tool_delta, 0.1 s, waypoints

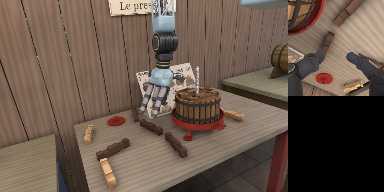R 45 337 799, -12 99 8, -48 1 -88, 43, tips 0 -34 176, 30 124 157, 0 32 178, -30 122 160. Camera 525, -3 34 94, 100 9 0

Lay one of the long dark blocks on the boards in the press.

R469480557507476531501t500500500i500500500m500500500r500504497
